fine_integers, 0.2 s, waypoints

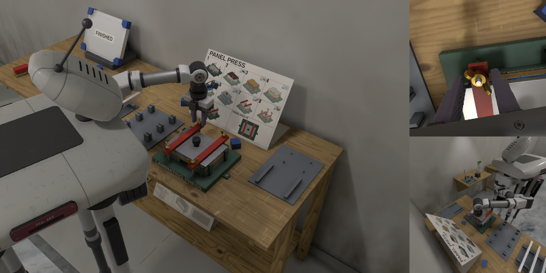R 649 192 102, 0 0 -100, 34 -94 0, 35. Base. Camera -38 -783 1029, 45 62 -65, 80 -59 -1
64898,19193,10184,-30939,-5374,6,3512,0,0,0

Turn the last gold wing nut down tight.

64884,19212,10159,-30960,-5275,9,3053,1,1,0
